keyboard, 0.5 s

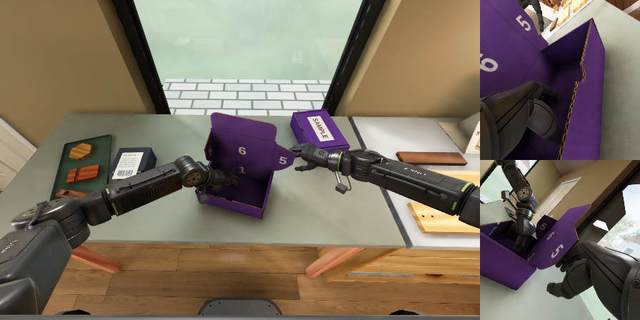R 174 538 404, -47 84 27, -73 -55 41, 30, tips 13 18 105, 17 61 105, 3 61 105, -10 61 102, -23 63 91. L -52 645 366, 1 100 1, -88 2 -48, 70, tips 12 3 105, 17 -81 105, 3 -80 105, -11 -81 102, -24 -81 89. Base. Head 0 52. Camera 1520, 0 79 62, 100 0 0

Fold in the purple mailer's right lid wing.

R> a26 s42 i1 e8 j1 index 1 0 0 L> x1 middle 0 -1 0
